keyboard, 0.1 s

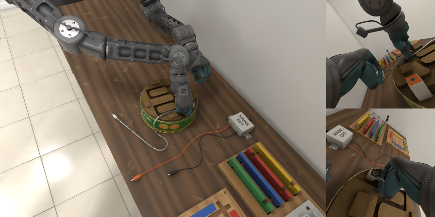R 95 754 578, -7 99 13, 28 15 -95, 0, tips 17 36 106, 19 56 107, 6 45 63, -10 43 56. L 171 713 678, 24 83 -51, -36 56 75, 0, tips 17 -39 106, 19 -51 108, 6 -44 69, -10 -41 61. Base. Camera 826, 2 79 61, 100 -3 0

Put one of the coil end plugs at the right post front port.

R> d1 w1
